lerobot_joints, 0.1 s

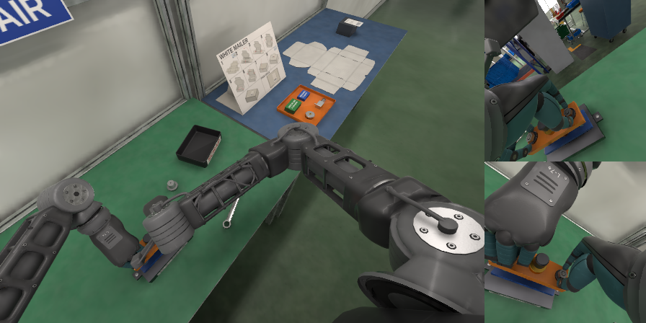R joints 61 32 -79 117 29 -94 85, 485 -55 118, 0 -1 -100, 99 -13 0, 11, tips 15 28 125, 15 65 125, 7 44 74, -10 40 66. L joints 78 14 -89 67 110 -106 -125, 484 53 118, 0 -1 -100, 100 -2 0, 10, tips 15 -29 124, 15 -64 125, 7 -44 74, -10 -40 66. Torso joints 400. Base. Camera 204 -55 702, 35 -43 -83, -78 -63 0
{"right_j1.pos": 60.6, "right_j2.pos": 32.4, "right_j3.pos": -78.5, "right_j4.pos": 117.0, "right_j5.pos": 28.7, "right_j6.pos": -94.4, "right_j7.pos": 84.5, "right_grip.pos": 12, "right_thumb_x.pos": 14.7, "right_thumb_y.pos": 28.4, "right_thumb_z.pos": 124.8, "right_index_x.pos": 15.0, "right_index_y.pos": 65.5, "right_index_z.pos": 125.3, "right_middle_x.pos": 6.7, "right_middle_y.pos": 43.6, "right_middle_z.pos": 74.3, "right_ring_x.pos": -10.0, "right_ring_y.pos": 40.3, "right_ring_z.pos": 66.2, "left_j1.pos": 78.2, "left_j2.pos": 14.3, "left_j3.pos": -89.4, "left_j4.pos": 66.9, "left_j5.pos": 110.3, "left_j6.pos": -105.9, "left_j7.pos": -125.4, "left_grip.pos": 11, "left_thumb_x.pos": 14.7, "left_thumb_y.pos": -28.9, "left_thumb_z.pos": 124.2, "left_index_x.pos": 15.0, "left_index_y.pos": -64.4, "left_index_z.pos": 125.3, "left_middle_x.pos": 6.7, "left_middle_y.pos": -43.6, "left_middle_z.pos": 73.8, "left_ring_x.pos": -9.9, "left_ring_y.pos": -40.3, "left_ring_z.pos": 65.8, "t1.pos": 400.1, "forward.pos": 0.0, "left.pos": 0.0, "turn_left.pos": 0.0}

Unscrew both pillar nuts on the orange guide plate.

{"right_j1.pos": 60.6, "right_j2.pos": 32.6, "right_j3.pos": -78.5, "right_j4.pos": 117.1, "right_j5.pos": 28.8, "right_j6.pos": -94.1, "right_j7.pos": 84.1, "right_grip.pos": 7, "right_thumb_x.pos": 14.7, "right_thumb_y.pos": 34.4, "right_thumb_z.pos": 123.8, "right_index_x.pos": 15.0, "right_index_y.pos": 61.5, "right_index_z.pos": 125.2, "right_middle_x.pos": 6.6, "right_middle_y.pos": 43.7, "right_middle_z.pos": 74.5, "right_ring_x.pos": -10.0, "right_ring_y.pos": 40.4, "right_ring_z.pos": 66.3, "left_j1.pos": 78.2, "left_j2.pos": 14.4, "left_j3.pos": -89.3, "left_j4.pos": 67.0, "left_j5.pos": 110.4, "left_j6.pos": -105.7, "left_j7.pos": -125.0, "left_grip.pos": 6, "left_thumb_x.pos": 14.7, "left_thumb_y.pos": -33.9, "left_thumb_z.pos": 124.2, "left_index_x.pos": 15.0, "left_index_y.pos": -59.4, "left_index_z.pos": 125.3, "left_middle_x.pos": 5.8, "left_middle_y.pos": -43.2, "left_middle_z.pos": 73.4, "left_ring_x.pos": -9.9, "left_ring_y.pos": -40.3, "left_ring_z.pos": 65.9, "t1.pos": 400.1, "forward.pos": 0.0, "left.pos": 0.1, "turn_left.pos": 0.0}
